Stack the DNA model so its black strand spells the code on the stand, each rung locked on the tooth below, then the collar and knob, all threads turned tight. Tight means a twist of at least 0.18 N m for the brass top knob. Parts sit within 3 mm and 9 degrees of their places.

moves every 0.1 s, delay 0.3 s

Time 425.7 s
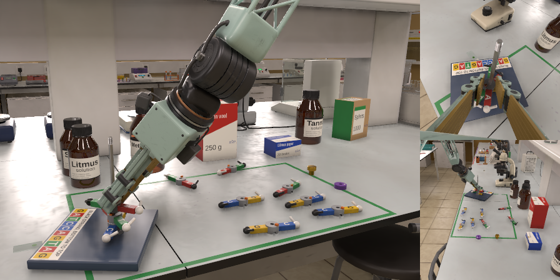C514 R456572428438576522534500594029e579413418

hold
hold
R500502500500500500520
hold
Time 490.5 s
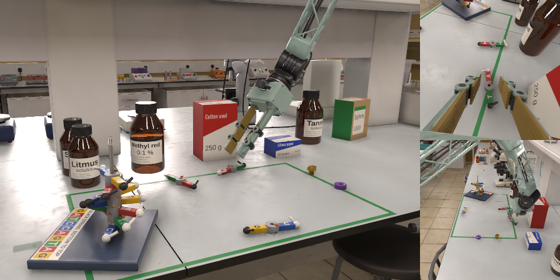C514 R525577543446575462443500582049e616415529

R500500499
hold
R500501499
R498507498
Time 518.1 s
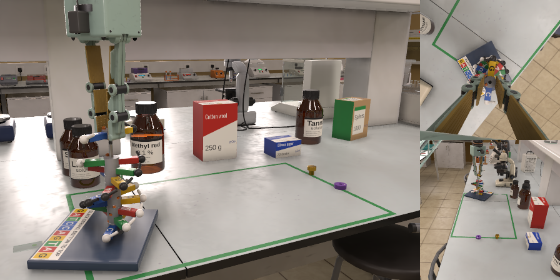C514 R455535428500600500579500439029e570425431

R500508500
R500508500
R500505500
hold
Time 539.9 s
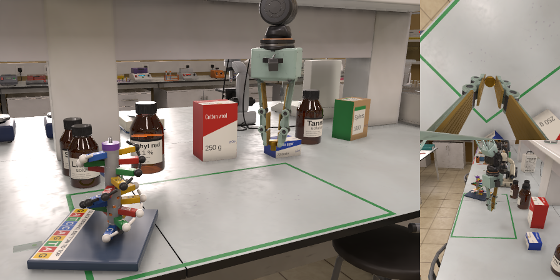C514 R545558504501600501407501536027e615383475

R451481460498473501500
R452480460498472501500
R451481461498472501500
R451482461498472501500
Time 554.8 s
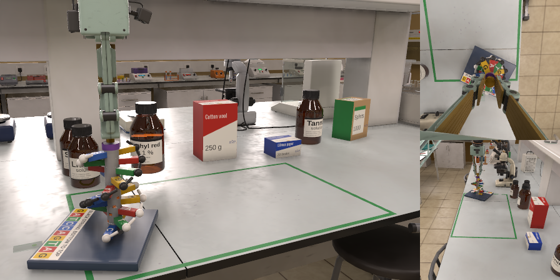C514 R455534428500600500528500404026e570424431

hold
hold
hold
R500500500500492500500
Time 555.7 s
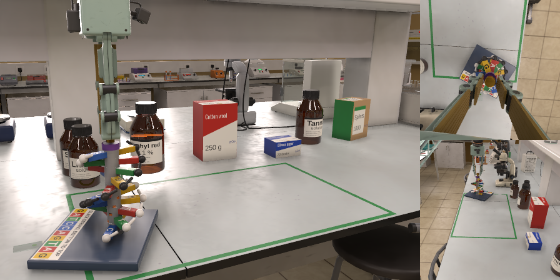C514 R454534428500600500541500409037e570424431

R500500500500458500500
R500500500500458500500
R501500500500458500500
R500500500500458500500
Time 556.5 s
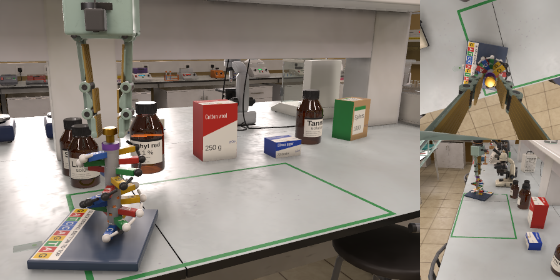C514 R455534428499600500600501508037e570424431

R500500500500458500500
R500500500500458500500
R500500500500459500500
R500500500501459500500
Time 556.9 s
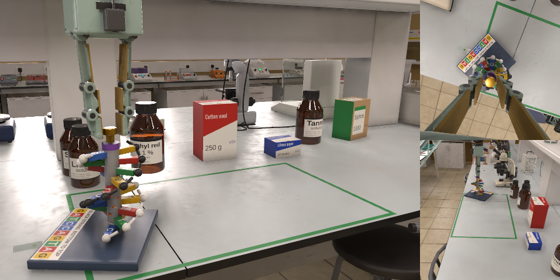C514 R455534428500600499577501564037e570424431

R500500500501458500500
R500500499500458500500
R500501500500458500500
R500500500500458500500
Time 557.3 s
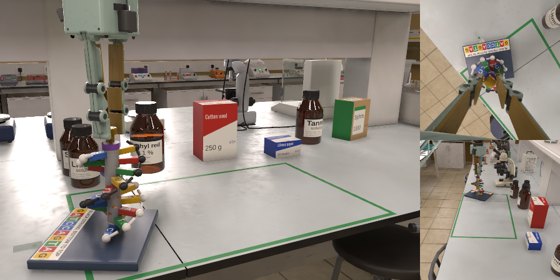C514 R455534428500600500526500596037e570424431

R500500500500458500500
R500500500500458500500
R500500500500458500500
R500500500500458500500
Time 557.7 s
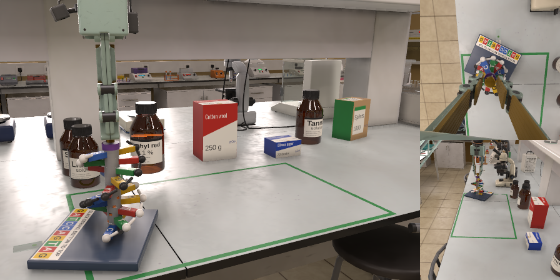C514 R455534428500600500465500594037e570424431

R500500500500458500500
R500500500500459500500
R500500500500459500500
R500500500500458500500
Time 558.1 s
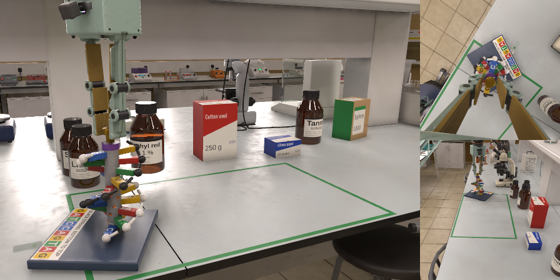C514 R455534428500600500418500557037e570424431

R500500500500458500500
R500500500500458500500
R500500500500467501476
R500501500500484500500
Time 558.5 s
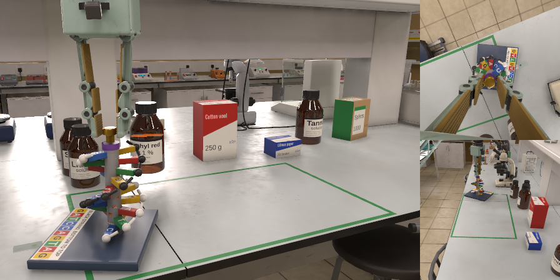C514 R455534428500600500400500499037e570425431

R500499500500496500500
hold
R500499500500510500500
R500500500500526500500
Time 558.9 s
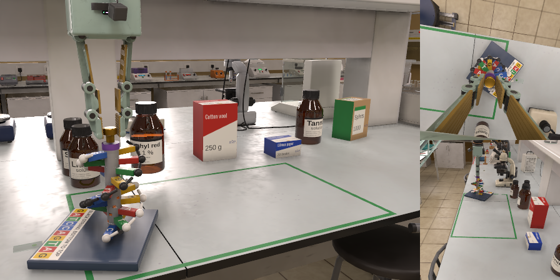C514 R455534428500600500410500456027e570424431

R500500500500538500500
R500500500500542500500
R500500500500542500500
R500500500500542500500
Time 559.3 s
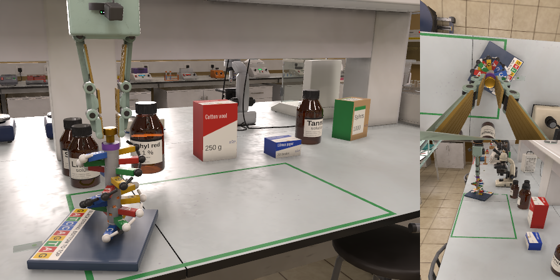C514 R455534428500600500404500471026e570424431

R500500500500542500500
R500500500500542500500
R500500500500542500500
R500500500500542500500
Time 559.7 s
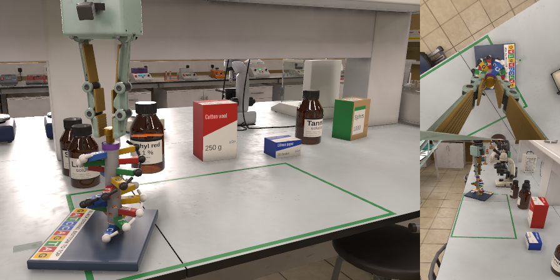C514 R455535428500600500405500531026e570424431

R500500500500542500500
R500500500500542500500
R500500500500542500500
R500500500500542500500
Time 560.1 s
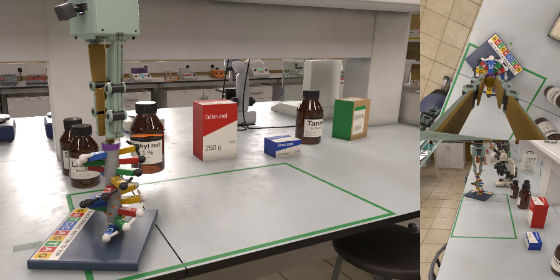C514 R455535428500600500440500580026e570424431

R500500500500542500500
R500500500500542500500
R500500500500542500500
R500500499500541500500
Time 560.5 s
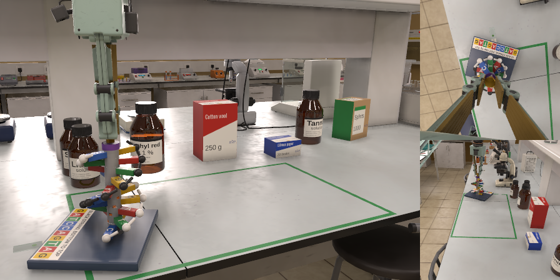C514 R455535428500600500497500600026e570424431

R500500499500542500500
R500500499500542500500
R500500500500542500500
R500500500500542500500
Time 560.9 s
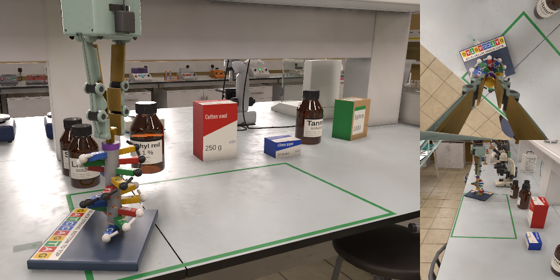C514 R455535428500600500555500584026e570424431

R500500500500542500500
R500500499500542500500
R500500499500542500500
R500500499500542500500
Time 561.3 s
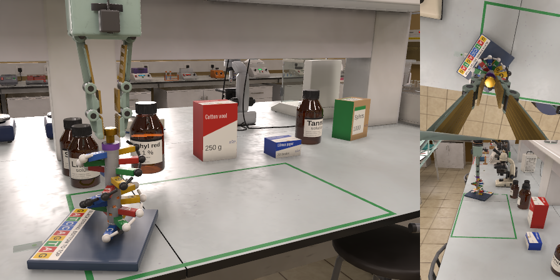C514 R455535428500600500593500537026e570424431

R500500499499542500500
R500500499499542500500
R500500500500542500500
R500500499500542500500
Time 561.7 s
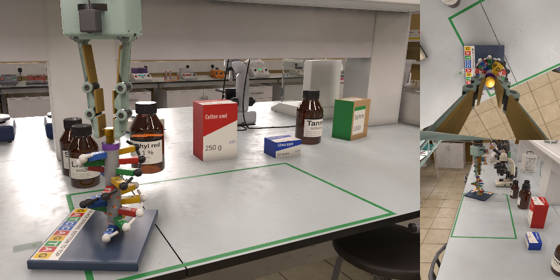C514 R455535428500600500597500476026e570424431

R500500499500542500500
R499500499500541500500
R499500499500531500500
R499500500500515501500
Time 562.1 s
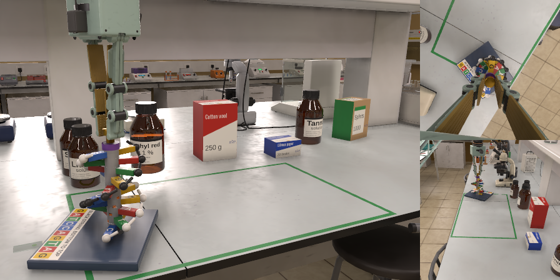C514 R455535428500600500566500425026e570424431

hold
hold
R499500499500500500510
hold
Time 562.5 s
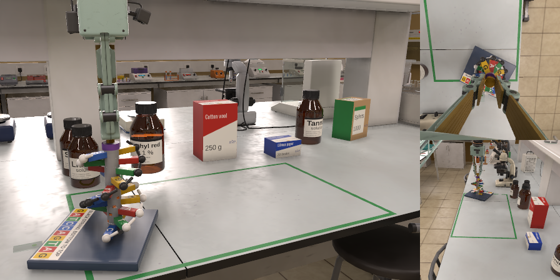C514 R455535428500600500528500404026e570425431

R500500500500499500500
hold
R500500501500496500500
R500500500500481500500
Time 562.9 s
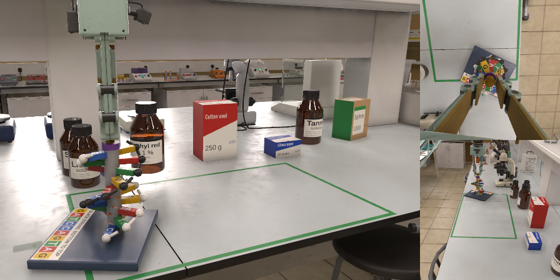C514 R455535428499600500527500404036e570424431

R500500500500466500500
R500499500500459500500
R500499500500458500500
R500500500500458500500
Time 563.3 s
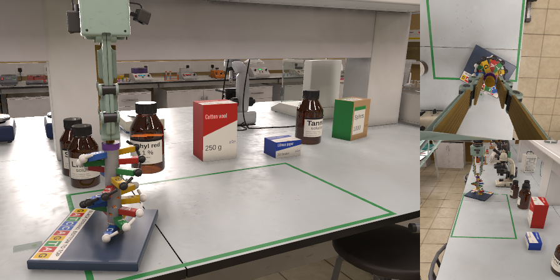C514 R455535428500600500538500407037e570424431

R500500500500458500500
R500500500500458500500
R500500500500458500500
R500500500500458500500
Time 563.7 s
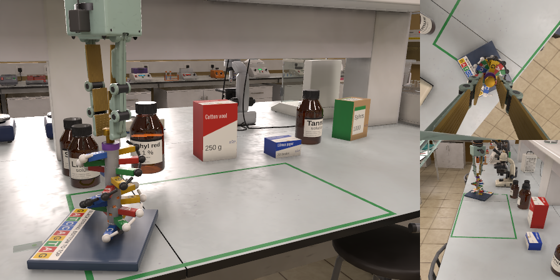C514 R455535428499600500584500446037e570424431

R500500500500458500500
R500500500500458500500
R500500500500459500500
R500500500500459500500
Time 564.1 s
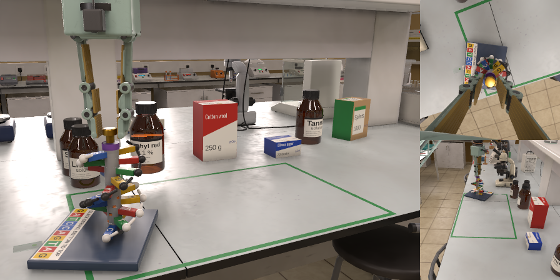C514 R455534428499600499600501504037e570424431

R500500500500458500500
R500500500501458500500
R500500500501458500500
R500500499500458500500
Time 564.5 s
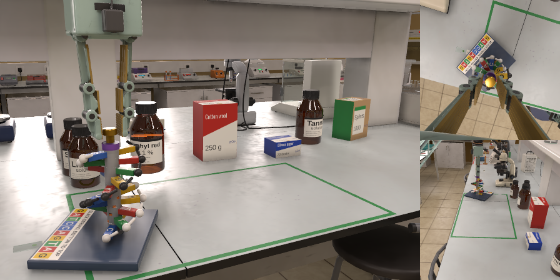C514 R455535428500600499580501560037e570424431

R500500500500458500500
R500500500500458500500
R500500500500458500500
R500500500500459500500
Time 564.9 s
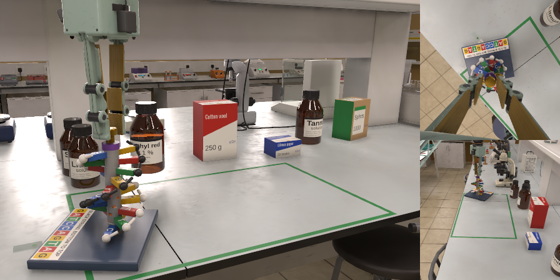C514 R455534428500600500530500595037e570424431

R500500500500459500500
R500500500500458500500
R500500500500458500500
R500500500500458500500
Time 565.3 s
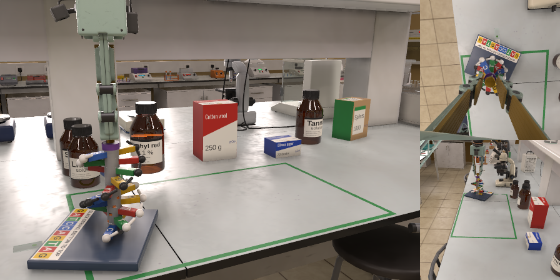C514 R455535428500600500470500595037e570424431

R500500500500458500500
R500500500500458500500
R500500500500458500500
R500500500500458500500
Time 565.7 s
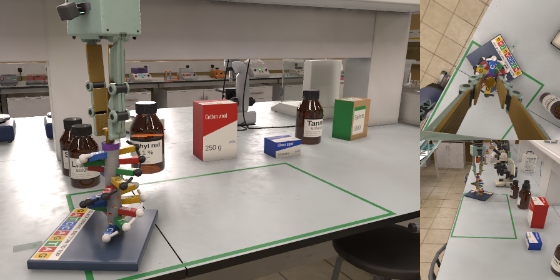C514 R455534428500600500421500561037e570424431

R500500500500458500500
R500500500500458501500
R500500500500464501477
R500500500500479500500
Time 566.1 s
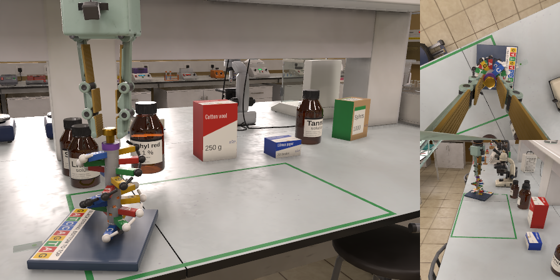C514 R455534428500600500400500504037e570425431

hold
hold
hold
hold
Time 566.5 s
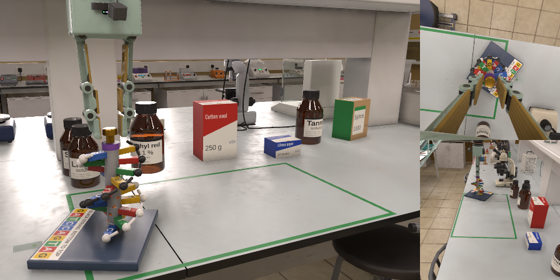C514 R455534428499600500410499456035e570424431

R500500500500505500500
R500500500500520500500
R500500500500535500500
R500500500500541500500
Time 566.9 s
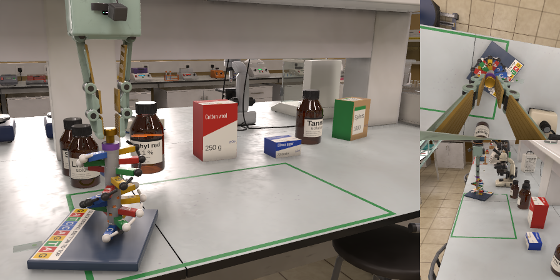C514 R455535428500600500410500457026e570424431

R500500500500542500500
R500500500500542500500
R500500500500542500500
R500500500500542500500
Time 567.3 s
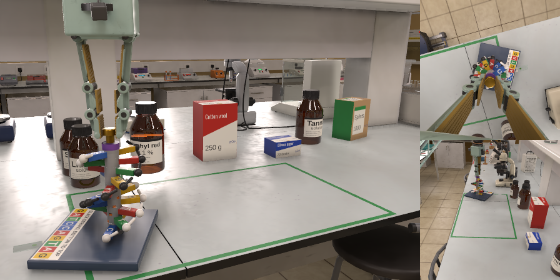C514 R455535428500600500400500504026e570424431

R500501500500542500500
R500501500500542500500
R500501500500542500500
R500501500500542500500
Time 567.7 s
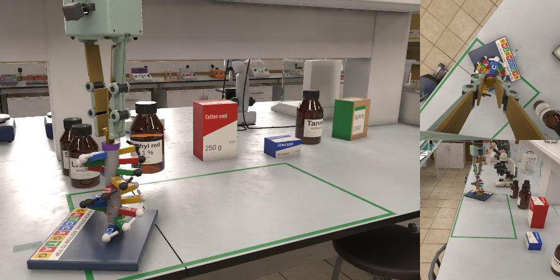C514 R455535428500600500421500561026e570424431

R500500500500542500500
R500500500500542500500
R500500500500542500500
R500500500500542500500
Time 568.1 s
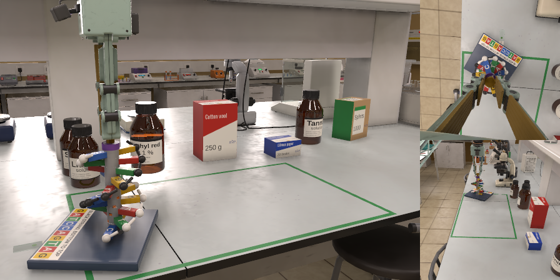C514 R455535428500600500470500595026e570424431

R500500500500542500500
R500500499500542500500
R500500499500542500500
R500500500500542500500
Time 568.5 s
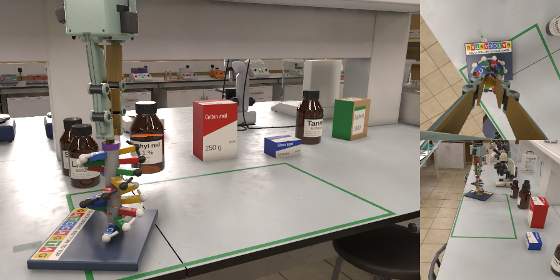C514 R455535428500600500531500595026e570424431

R500500500500541500500
R500500500500542500500
R500500499499542500500
R500500499499542500500
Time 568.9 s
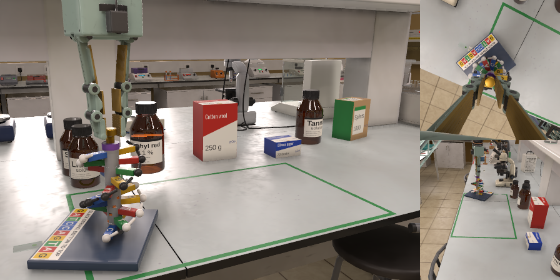C514 R455535428500600500580500560026e570424431

R500500500500542500500
R500500500500542500500
R500501500500542500500
R500501500500543500500
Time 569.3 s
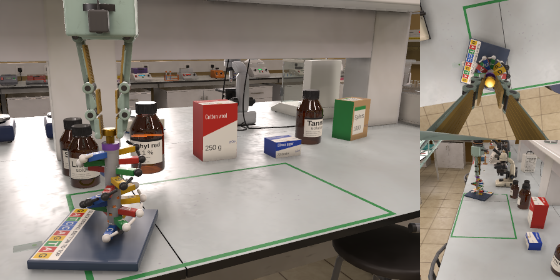C514 R455535428500600499600500504026e570424431

R500500500500543500500
R500500500500543500500
R500500500500543500500
R500500500500543500500
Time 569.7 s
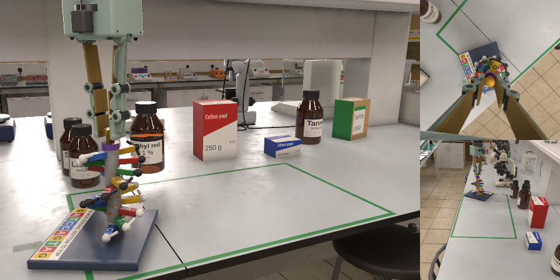C514 R455535428500600500584500446027e570424431

R500500500500536500500
R500500500500520500500
R500500500500507500500
hold
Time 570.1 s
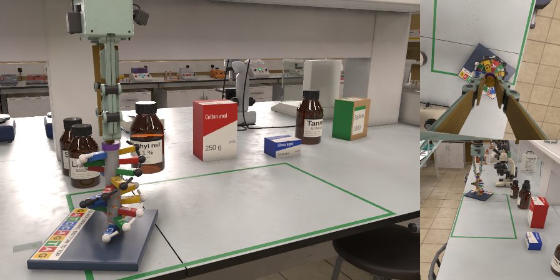C514 R455535428500600500538500408027e570425431

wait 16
R500500500500500500510
hold
hold
hold
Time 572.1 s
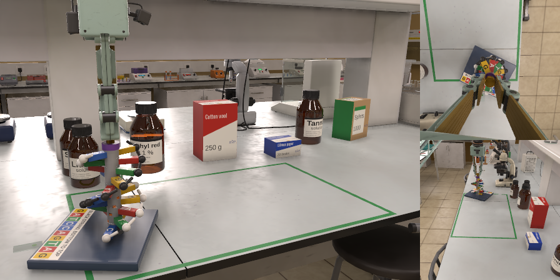C514 R455535428500600500528500404026e570425431

R500500500500498500500
R500500500500483500500
R500499500500467500500
R500499500500458500500
